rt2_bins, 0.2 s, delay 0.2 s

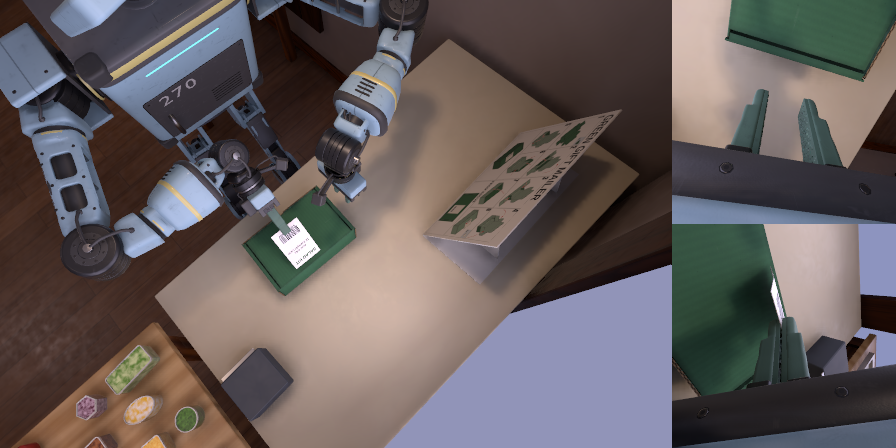R 460 -52 171, 71 0 -70, 70 1 71, 0. L 472 116 148, 0 -2 -100, -100 -8 1, 29. Base. Camera 805 -74 1049, -30 13 -95, 62 78 -9

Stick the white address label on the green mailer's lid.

0 120 128 117 128 128 128 255 128 128 128 128 128 128 188 128 128 128
